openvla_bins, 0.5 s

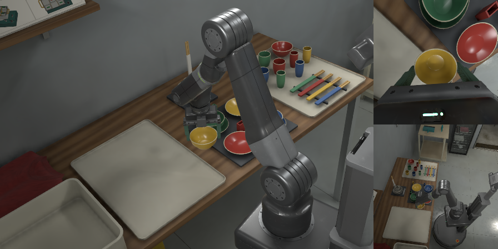R 61 41 1590, 10 77 63, 99 -8 -6, 101. Base. Camera 1155, -11 -77 -63

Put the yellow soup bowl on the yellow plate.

176 61 177 128 128 128 213 128 128 128
